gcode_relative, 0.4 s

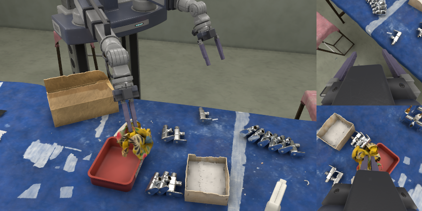R 810 -336 179, 55 -12 -83, -21 -98 0, 8. L 605 208 181, 57 4 -82, 7 -100 0, 80. Camera 1550 -708 885, -68 43 -60, 54 84 -1

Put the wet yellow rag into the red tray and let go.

T1 G91 G1 X-17.0 Y-38.1 Z-0.2 A0.3 B-0.2 C-2.8 S4.5
